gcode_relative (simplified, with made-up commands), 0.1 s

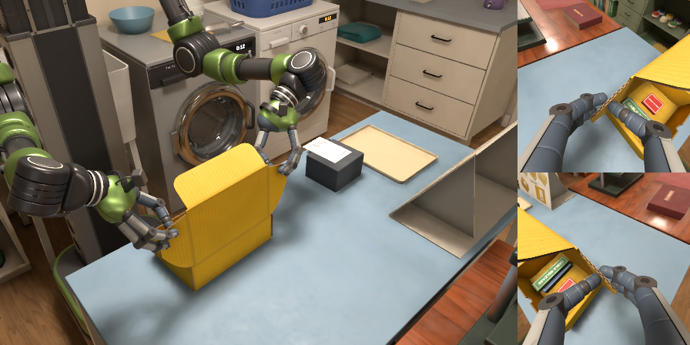R 682 -99 184, 50 50 -71, 71 -70 0, 4, tips 0 -12 143, 12 2 144, -12 16 146. L 667 189 185, 55 -44 -71, -63 -78 0, 7, tips 0 15 144, 12 -4 145, -12 -16 146. Base. Camera 1223 -335 737, -62 52 -59, 65 76 -1

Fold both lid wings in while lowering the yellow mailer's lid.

T1 G91 G1 X0.0 Y0.0 Z0.0 A0.0 B0.0 C0.0 S0.0
T1 M100 (index) 0.0 -1.6 0.1
T1 M100 (middle) 0.0 -2.1 -0.8
T2 G91 G1 X-1.0 Y0.6 Z0.0 A0.0 B0.0 C0.0 S0.0
